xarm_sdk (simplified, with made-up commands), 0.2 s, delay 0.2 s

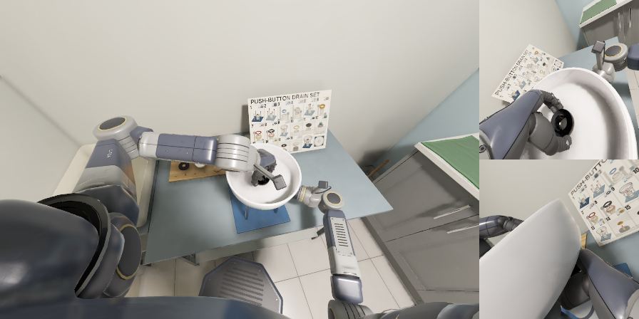R 403 6 138, -42 90 -14, 91 42 0, 13, tips 16 28 124, 16 67 125, 7 46 63, -10 43 56, -22 42 51. L 400 11 211, 0 -1 -100, -88 47 0, 52, tips 15 -14 124, 25 -81 125, 7 -82 125, -10 -41 60, -21 -40 55. Base. Head 13 52. Camera 106 18 664, 60 14 -79, 23 -97 0
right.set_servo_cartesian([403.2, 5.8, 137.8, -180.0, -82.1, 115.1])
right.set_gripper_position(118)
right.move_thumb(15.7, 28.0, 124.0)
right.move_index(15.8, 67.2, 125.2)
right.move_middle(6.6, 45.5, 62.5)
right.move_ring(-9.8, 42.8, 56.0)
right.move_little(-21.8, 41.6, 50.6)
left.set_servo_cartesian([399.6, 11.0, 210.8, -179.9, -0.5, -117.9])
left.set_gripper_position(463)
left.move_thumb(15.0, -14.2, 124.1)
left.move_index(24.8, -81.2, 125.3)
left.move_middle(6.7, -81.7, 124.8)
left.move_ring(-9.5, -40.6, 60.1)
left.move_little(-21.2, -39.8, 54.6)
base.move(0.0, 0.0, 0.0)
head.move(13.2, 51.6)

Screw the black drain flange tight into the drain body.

right.set_servo_cartesian([403.5, 4.9, 137.7, -180.7, -82.0, 115.7])
right.set_gripper_position(4)
right.move_thumb(21.5, 64.8, 107.1)
right.move_index(20.7, 32.9, 110.0)
right.move_middle(6.6, 44.8, 63.4)
right.move_ring(-10.0, 42.6, 55.9)
right.move_little(-21.5, 41.6, 50.5)
left.set_servo_cartesian([400.5, 10.6, 208.3, -179.9, 0.0, -84.5])
left.set_gripper_position(319)
left.move_thumb(16.0, -30.0, 122.0)
left.move_index(23.0, -72.6, 124.7)
left.move_middle(5.8, -74.0, 124.1)
left.move_ring(-10.4, -40.7, 63.1)
left.move_little(-21.2, -39.3, 57.7)
